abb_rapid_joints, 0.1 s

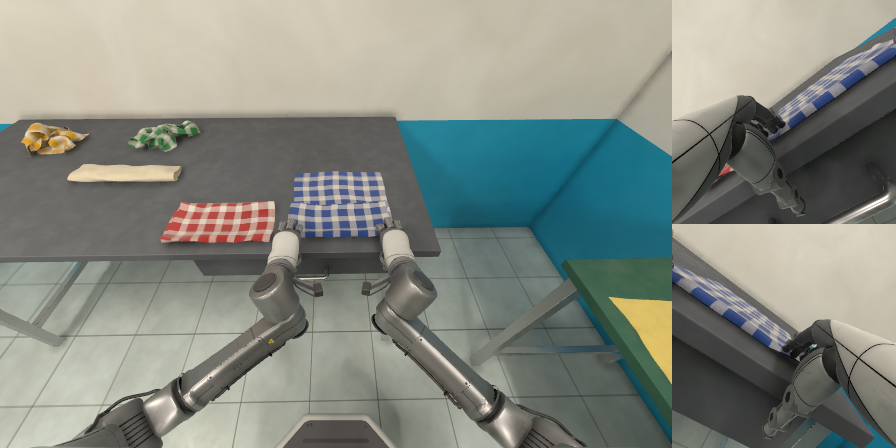R joints 5 19 -40 111 -36 -55 58, 585 -131 785, 53 1 -85, 85 1 53, 100, tips 9 -7 134, 25 110 135, 7 110 135, -12 110 132. L joints 9 21 -47 110 -39 -62 66, 581 110 784, 53 2 -85, -85 -1 -53, 102, tips 9 8 134, 25 -111 135, 7 -111 135, -12 -111 132. Torso joints 689. Base. Head 0 48. Camera 132 0 1386, 67 0 -74, 0 -100 0
T_ROB_R: MoveAbsJ [4.7,19.2,-40.1,111.5,-36.0,-55.2,57.9], vmax, fine, tool0;
T_ROB_R: g_MoveTo 100.4;
T_ROB_R: Set_thumb [9.1,-7.1,133.9];
T_ROB_R: Set_index [25.3,109.5,135.5];
T_ROB_R: Set_middle [6.8,109.5,135.4];
T_ROB_R: Set_ring [-11.7,109.7,131.6];
T_ROB_L: MoveAbsJ [8.8,21.4,-47.2,110.3,-39.3,-61.6,66.0], vmax, fine, tool0;
T_ROB_L: g_MoveTo 102.4;
T_ROB_L: Set_thumb [9.0,8.0,133.7];
T_ROB_L: Set_index [25.2,-110.6,135.3];
T_ROB_L: Set_middle [7.0,-110.5,135.3];
T_ROB_L: Set_ring [-11.8,-111.1,131.6];
Set_torso [689.5];
Set_base [0.0,0.0,0.0];
Set_head [0.0,48.0];

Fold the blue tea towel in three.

T_ROB_R: MoveAbsJ [4.1,18.9,-39.9,110.4,-37.8,-53.3,59.1], vmax, fine, tool0;
T_ROB_R: g_MoveTo 99.1;
T_ROB_R: Set_thumb [9.2,-6.1,133.9];
T_ROB_R: Set_index [25.3,108.5,135.5];
T_ROB_R: Set_middle [5.8,109.5,135.4];
T_ROB_R: Set_ring [-11.7,106.7,131.6];
T_ROB_L: MoveAbsJ [8.5,21.6,-47.3,109.4,-40.2,-60.4,67.6], vmax, fine, tool0;
T_ROB_L: g_MoveTo 99.2;
T_ROB_L: Set_thumb [9.0,6.0,133.7];
T_ROB_L: Set_index [25.2,-108.6,135.3];
T_ROB_L: Set_middle [6.0,-109.1,135.4];
T_ROB_L: Set_ring [-11.8,-107.1,131.6];
Set_base [-0.1,0.1,0.0];
Set_head [-0.1,47.9];
